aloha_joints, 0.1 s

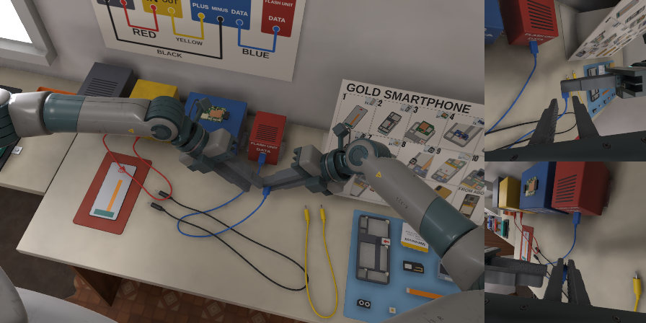R joints 63 58 -81 100 -66 52 -155, 565 -205 98, 0 71 -71, 0 -71 -71, 9. L joints 67 19 -84 102 -104 48 -101, 538 -166 129, 0 -71 -71, 1 -71 71, 30. Torso joints 735. Base. Camera 62 -233 985, 52 10 -85, 23 -97 2
[1.172, 0.328, -1.471, 1.777, -1.807, 0.837, -1.764, 0.23, 1.094, 1.014, -1.408, 1.753, -1.156, 0.913, -2.708, 0.07, 0.735, 0.000, 0.000, 0.000]

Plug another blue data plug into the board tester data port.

[1.172, 0.328, -1.472, 1.778, -1.810, 0.836, -1.763, 0.23, 1.093, 1.013, -1.407, 1.750, -1.154, 0.915, -2.709, 0.00, 0.735, 0.000, 0.000, 0.000]
